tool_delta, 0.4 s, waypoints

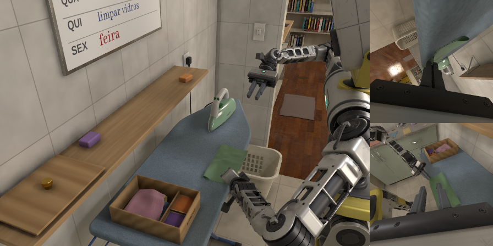R 261 513 1098, -49 51 -71, -82 0 57, 24. L 157 749 880, -7 47 88, -67 -68 31, 2. Base. Camera 1653, -1 50 87, 100 2 0

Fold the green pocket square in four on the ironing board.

L500496500500500500501
